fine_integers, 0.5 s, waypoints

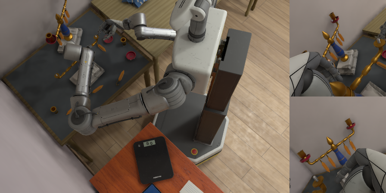R 593 -117 223, 47 79 -39, 86 -52 0, 12, tips 15 30 134, 17 71 136, 7 47 81, -11 43 72. L 663 54 260, -2 1 -100, -77 64 2, 39, tips 14 -23 134, 25 -78 135, 6 -79 136, -11 -79 131. Base. Camera -29 705 1702, 17 -34 -92, -95 -31 -7
59271,-11693,22321,-19560,-11050,-12921,1238,1525,3026,13383,1659,7076,13564,680,4692,8053,-1078,4346,7171,66253,5384,26044,13268,-28357,-203,3924,1407,-2290,13362,2528,-7815,13520,645,-7852,13573,-1113,-7885,13143,0,0,0

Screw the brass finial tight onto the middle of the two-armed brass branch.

60971,-7641,22192,-19622,-10705,-13239,1239,1556,3016,13382,1636,7086,13565,595,4700,8021,-1078,4349,7225,66389,5047,26069,25645,-18113,58,2371,1517,-3251,13464,2527,-6847,13519,645,-7252,13473,-1112,-7317,13142,-7,9,1
